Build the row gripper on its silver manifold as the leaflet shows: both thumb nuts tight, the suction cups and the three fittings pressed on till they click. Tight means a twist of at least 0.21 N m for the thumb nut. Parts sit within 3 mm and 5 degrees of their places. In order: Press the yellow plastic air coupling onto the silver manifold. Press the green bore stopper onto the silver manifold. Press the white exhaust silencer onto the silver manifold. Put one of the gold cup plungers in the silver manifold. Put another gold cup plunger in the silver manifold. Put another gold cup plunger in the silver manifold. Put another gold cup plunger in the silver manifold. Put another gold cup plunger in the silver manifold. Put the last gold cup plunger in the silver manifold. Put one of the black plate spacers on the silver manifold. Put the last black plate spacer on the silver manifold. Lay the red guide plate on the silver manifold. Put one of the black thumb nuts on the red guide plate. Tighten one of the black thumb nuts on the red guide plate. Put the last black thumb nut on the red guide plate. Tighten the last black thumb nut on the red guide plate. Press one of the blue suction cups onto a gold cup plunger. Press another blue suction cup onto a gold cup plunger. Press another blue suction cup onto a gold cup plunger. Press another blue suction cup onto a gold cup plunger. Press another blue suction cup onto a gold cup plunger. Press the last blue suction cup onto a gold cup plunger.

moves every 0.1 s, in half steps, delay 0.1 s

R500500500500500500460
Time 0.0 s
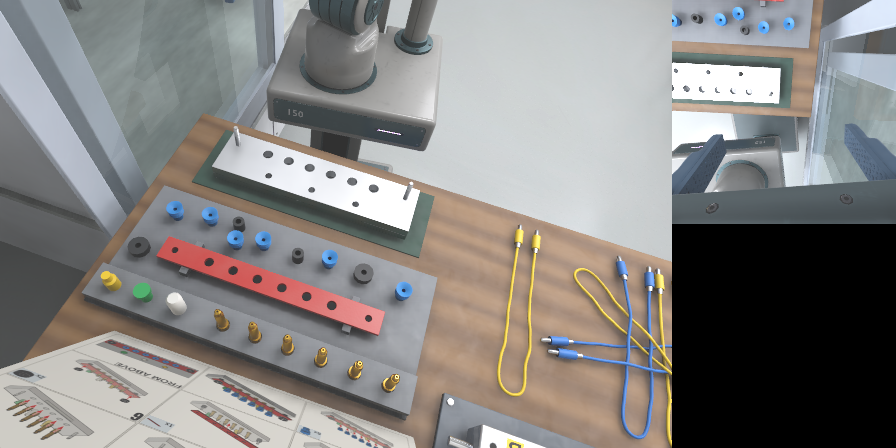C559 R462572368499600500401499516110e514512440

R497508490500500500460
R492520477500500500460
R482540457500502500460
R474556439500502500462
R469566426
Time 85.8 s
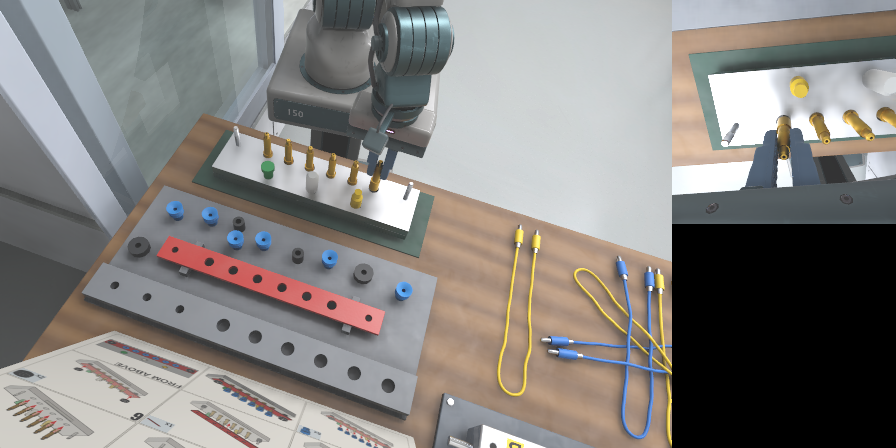C559 R530631353500600499404500529011e516514419

R500510500
R500512500
R500512500
R500510500
R500510500
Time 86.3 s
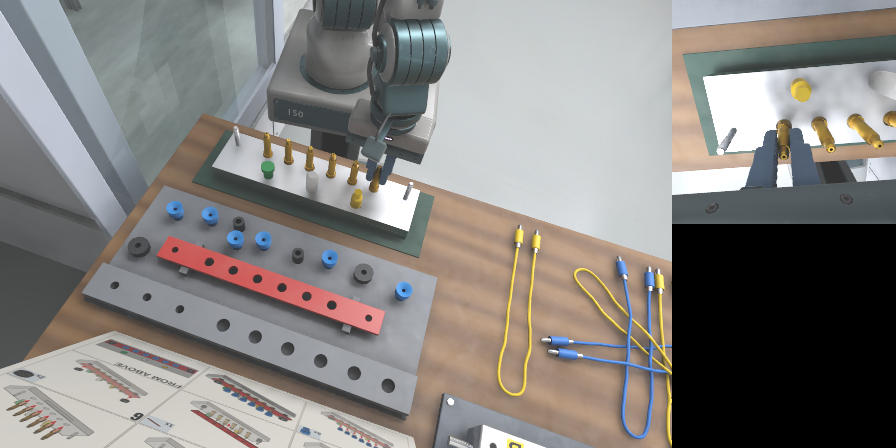C559 R530634353500600499404500529011e516514416

hold
hold
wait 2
R500502500501500502513
hold
hold
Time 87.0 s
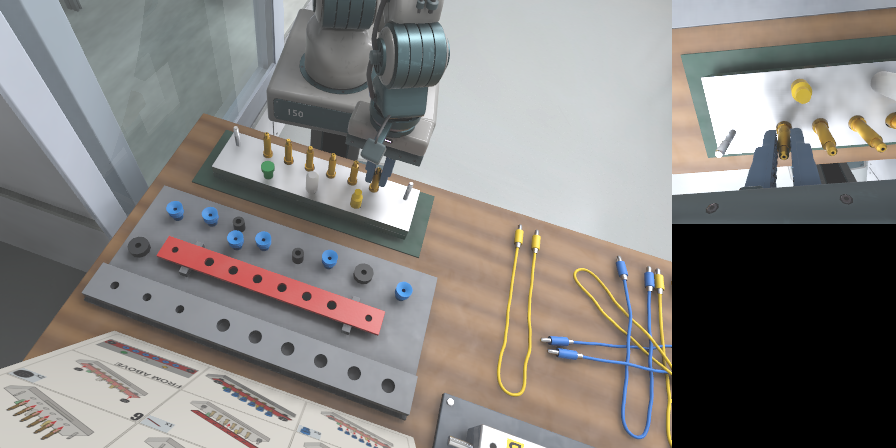C559 R530635353500600499404500529024e517514415

hold
R500490500499500498500
R500470500
R490454490499496498506
R470450467500492500500
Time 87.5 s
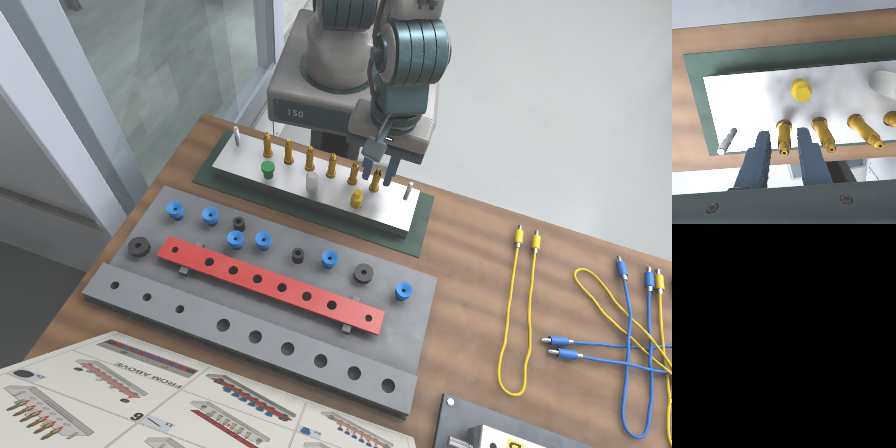C559 R530632353500600499404500529024e516514417

R449468444501490502500
R437498430501490502500
R429524423500490500500
R425536421500490500500
R427538424500490500500
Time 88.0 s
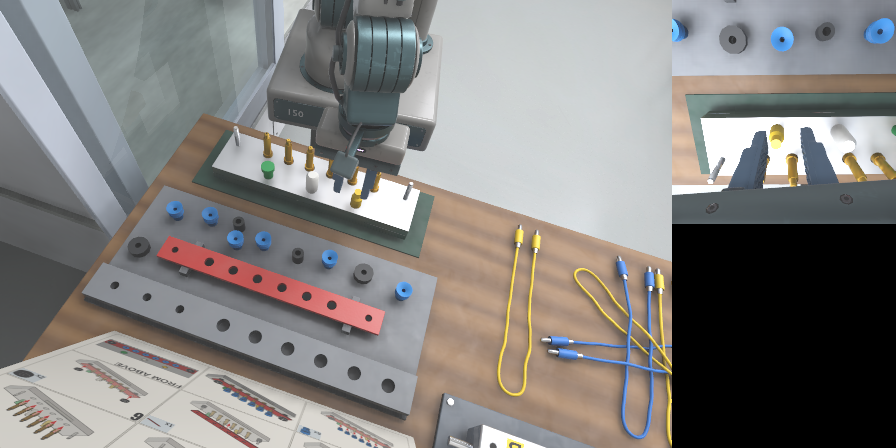C559 R517628339500600499402500521030e514516410

R432538428500490500500
R446536441498492501500
R464534461
R481524479498498501500
hold
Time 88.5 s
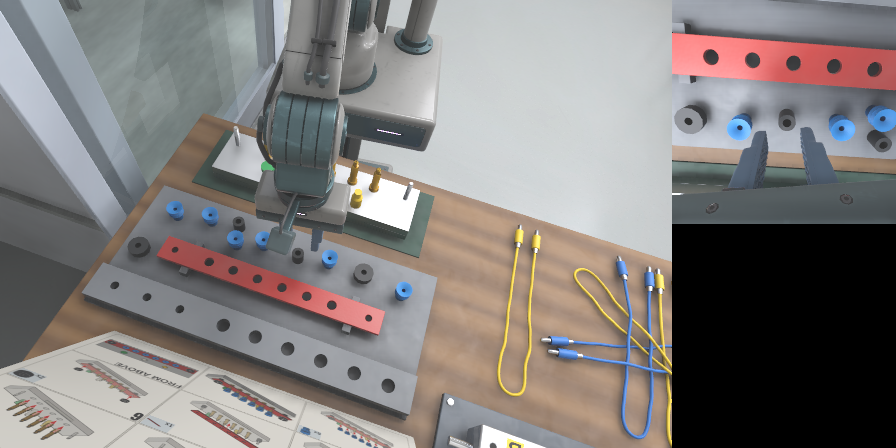C559 R501638322500600500401500513030e508524391

R499502498
hold
R500500500
R500506500
R501520502e490506490
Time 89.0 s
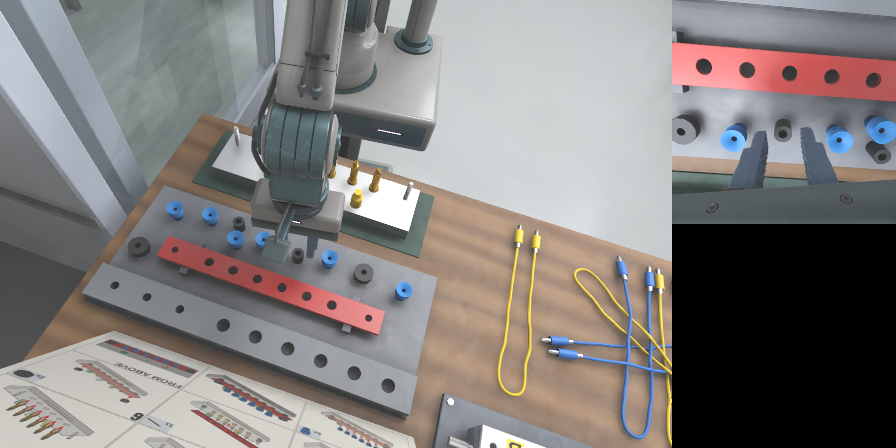C559 R500639321500600499401500513030e507525390

R503530501e491510484
R500532500
R501524502
R501512502
hold
